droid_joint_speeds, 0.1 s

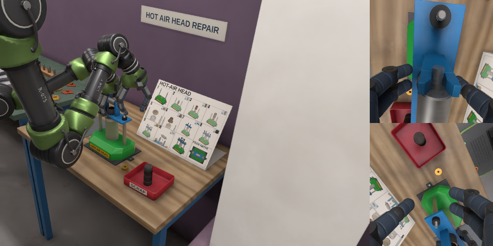R joints -15 8 130 -25 -104 -154, 483 -162 271, 0 0 -100, -91 42 0, 46, tips 0 -32 146, 12 32 147, -12 31 147. L joints -30 11 109 -19 -84 -154, 522 9 185, 0 0 -100, 100 1 0, 52, tips 0 36 145, 12 -33 147, -12 -33 147. Torso joints 672. Base. Camera -155 -822 706, 73 50 -46, 60 -79 10

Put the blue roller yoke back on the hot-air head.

[-0.10, -0.28, -0.20, -0.05, 0.36, 0.30, 0.69, 0.000, 0.039, 0.003, 0.000, -0.047, -0.005, 0.000, -0.047, -0.001, 0.16, -0.03, 0.20, 0.10, -0.11, -0.18, 0.54, 0.000, 0.030, 0.000, 0.000, -0.034, 0.000, 0.000, -0.034, 0.000, 0.000, 0.000, 0.000, 0.00]
